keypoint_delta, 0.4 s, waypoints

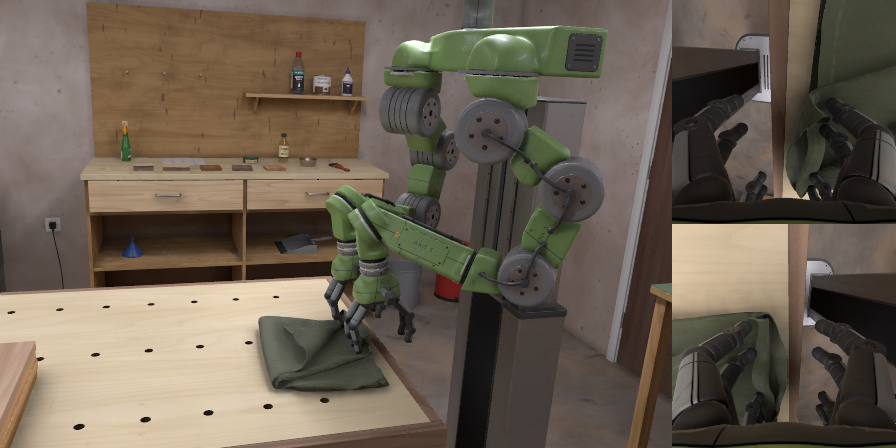R 74 541 1271, 14 99 4, 95 -15 27, 70, tips 18 -43 147, 18 43 147, -18 42 146, -18 -43 147. L 118 543 1148, 14 99 4, -95 15 -27, 91, tips 18 53 146, 18 -53 146, -18 -53 146, -18 53 147. Base. Camera 1478, 1 25 97, 100 -5 0

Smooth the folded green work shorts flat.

R513500504506500501497501499t500500500i500500500m500500500r500500500 L514499503494500499503500501t500500500i500499500m500499500r500500500 B500500500
